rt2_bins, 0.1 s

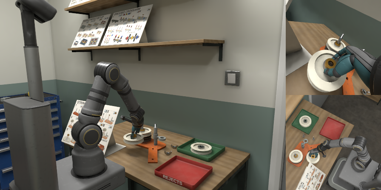R 457 134 100, -9 34 -94, 94 33 3, 21, tips 15 15 105, 14 59 105, 5 38 52. Base. Camera -411 -765 574, 71 68 -18, 68 -73 -2

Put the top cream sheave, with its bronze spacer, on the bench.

0 126 127 119 128 128 128 237 128 128 128 128 128 128 128 128 128 128 128 128
